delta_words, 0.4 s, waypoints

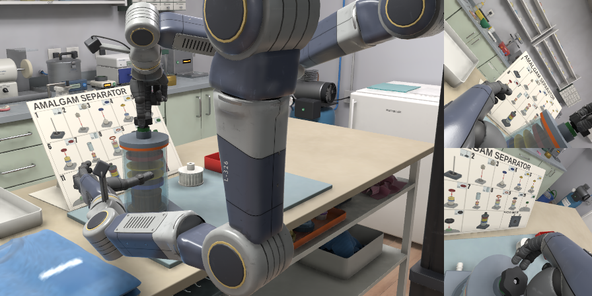R -177 254 1114, -1 100 0, -6 0 100, 47, tips 15 16 124, 24 78 125, 7 78 126, -10 41 65, -21 39 60. L -215 342 1016, 38 -10 92, 92 0 -39, 96, tips 15 28 114, 21 -122 114, 4 -122 115, -13 -123 112, -28 -118 92. Base. Camera 515, 0 28 96, 100 0 0

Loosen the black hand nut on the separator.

R right 1 down 1 near 2 cw 20 tipright 1 open 1t500500500i500500500m500500500r500500500l500500500 L near 1t500500499i500500499m500500500r500500500l500499498 B500500500
